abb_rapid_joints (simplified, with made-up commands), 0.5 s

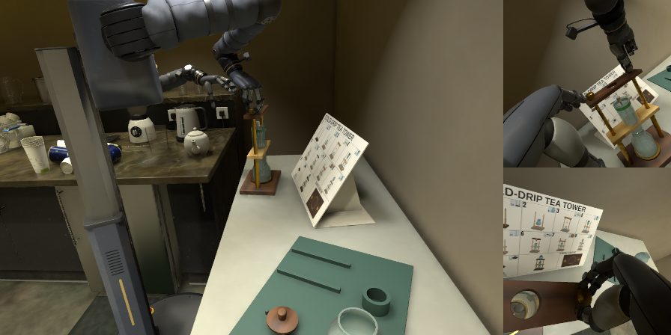R joints 100 2 -110 104 86 -105 165, 430 -16 1181, 1 0 -100, 42 -91 0, 19, tips 14 29 124, 24 65 125, 5 62 125, -10 43 55, -22 42 50. L joints -18 48 19 120 108 -59 -48, 404 257 1191, 20 -52 -83, -53 65 -54, 96, tips 15 12 123, 21 -106 124, 4 -106 125, -13 -107 122, -28 -104 102. Torso joints 930. Camera 27 -992 1383, 34 86 -37, 92 -39 -7
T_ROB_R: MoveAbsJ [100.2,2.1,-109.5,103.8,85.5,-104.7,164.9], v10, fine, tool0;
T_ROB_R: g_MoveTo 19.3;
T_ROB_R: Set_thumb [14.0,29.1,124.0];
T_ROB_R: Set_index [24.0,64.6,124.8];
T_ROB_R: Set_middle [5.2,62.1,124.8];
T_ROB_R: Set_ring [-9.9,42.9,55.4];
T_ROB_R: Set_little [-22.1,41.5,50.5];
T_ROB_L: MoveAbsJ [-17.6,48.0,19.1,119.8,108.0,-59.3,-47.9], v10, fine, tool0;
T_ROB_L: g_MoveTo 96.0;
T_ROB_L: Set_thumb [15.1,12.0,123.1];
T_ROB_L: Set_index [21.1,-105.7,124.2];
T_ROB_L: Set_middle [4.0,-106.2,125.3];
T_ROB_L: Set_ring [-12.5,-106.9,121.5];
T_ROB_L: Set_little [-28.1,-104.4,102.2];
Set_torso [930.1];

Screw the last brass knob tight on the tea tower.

T_ROB_R: MoveAbsJ [100.2,2.2,-109.2,103.4,86.0,-105.0,164.7], v10, fine, tool0;
T_ROB_R: g_MoveTo 27.6;
T_ROB_R: Set_thumb [14.8,24.6,124.0];
T_ROB_R: Set_index [24.0,68.0,124.7];
T_ROB_R: Set_middle [5.2,66.3,124.8];
T_ROB_R: Set_ring [-10.0,43.1,55.2];
T_ROB_R: Set_little [-21.7,41.5,50.4];
T_ROB_L: MoveAbsJ [-17.6,48.0,19.1,119.9,108.0,-59.2,-47.8], v10, fine, tool0;
